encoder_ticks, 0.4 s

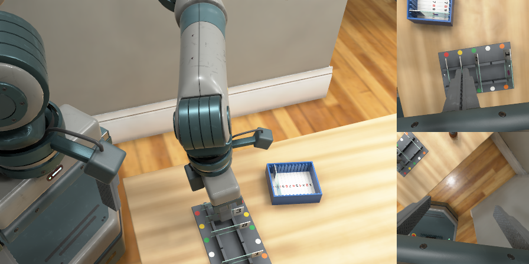R joints 98 40 -88 89 -84 97 -130, 662 -254 267, 0 0 -100, 0 -100 0, 128. L joints 76 5 -86 62 67 -89 107, 727 10 35, 11 13 -99, 76 -65 0, 1. Torso joints 716. Camera 925 -383 732, -37 57 -74, 84 54 0
3164,2498,1049,3062,1093,3156,571,128,2908,2102,1068,2754,2806,1041,3270,1,716

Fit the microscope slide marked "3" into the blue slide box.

3164,2498,1049,3062,1093,3156,571,128,2913,2103,1070,2759,2809,1035,3271,0,716
